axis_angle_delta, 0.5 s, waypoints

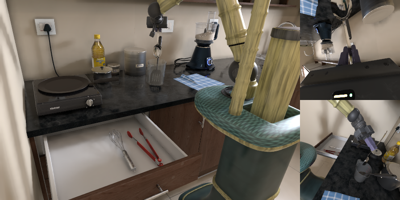R 607 103 467, 70 -52 -49, 57 82 -4, 12. Camera -505 774 620, 78 -45 -43, -48 -88 4

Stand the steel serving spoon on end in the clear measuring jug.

position: 3.2 0.5 -10.5; rotation: 0.08 1.00 0.02 13.2; gripper: 0.0
